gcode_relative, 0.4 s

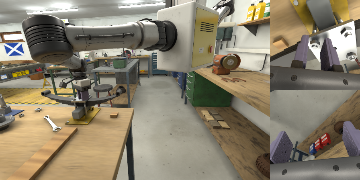R 275 -415 336, 0 0 -100, 0 -100 0, 94. L 355 439 132, 0 0 -100, 100 8 0, 25. Base. Camera -347 710 383, 70 -65 -30, -69 -72 -4

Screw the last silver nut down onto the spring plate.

T2 G91 G1 X-0.1 Y0.0 Z-0.2 A0.1 B0.2 C1.4 S0.1
